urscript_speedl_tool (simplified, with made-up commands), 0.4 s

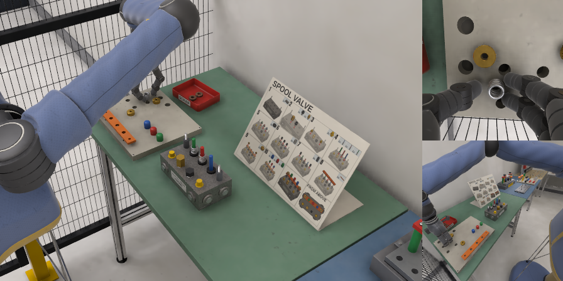R -247 1150 1709, 0 100 0, -83 0 -56, 28, tips 0 -26 177, 15 24 178, -15 24 178. Base. Camera 1174, 0 63 78, 100 0 0

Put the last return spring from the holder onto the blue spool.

speedl(in_tool([0.000, 0.000, 0.000, 0.00, 0.00, 0.00]), a=5)
rq_move(228)
set_thumb([0.000, 0.016, 0.000])
set_index([0.000, -0.015, 0.000])
set_middle([0.000, -0.017, 0.000])
set_base([0.000, 0.000, 0.000])
